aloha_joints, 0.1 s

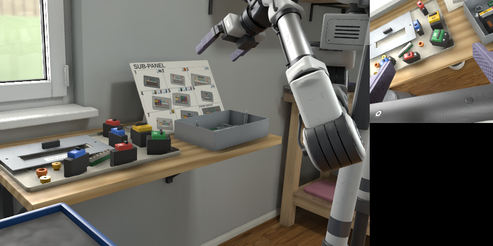R joints -109 76 30 146 66 86 -11, 487 125 345, 76 -21 -61, -39 -91 -17, 110. Torso joints 633. Base. Camera 20 1039 407, 51 -83 -24, -85 -53 4
[-1.906, 1.325, 0.519, 2.540, 1.156, 1.493, -0.199, 1.00, 0.633, 0.000, 0.000, 0.000]

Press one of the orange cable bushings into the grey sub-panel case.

[-1.908, 1.324, 0.513, 2.540, 1.150, 1.495, -0.198, 1.00, 0.633, 0.033, 0.001, 0.057]
